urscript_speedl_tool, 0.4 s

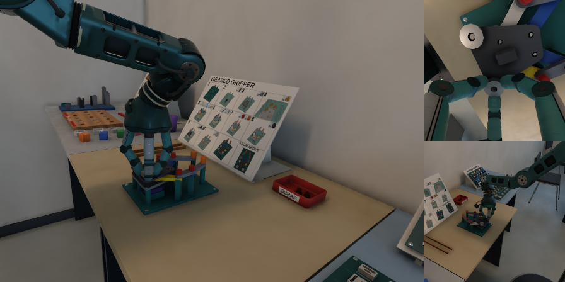R -122 234 487, -2 100 -2, 97 1 -25, 21, tips 0 -19 151, 16 9 151, -16 9 151. Base. Camera 318, 2 31 95, 100 -7 0

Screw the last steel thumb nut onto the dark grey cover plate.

speedl(in_tool([0.001, -0.001, 0.001, -0.02, 0.00, 1.99]), a=5)
rq_move(246)
set_thumb([0.000, 0.000, 0.000])
set_index([0.000, 0.000, 0.000])
set_middle([-0.002, -0.003, 0.002])
set_base([0.000, 0.000, 0.000])
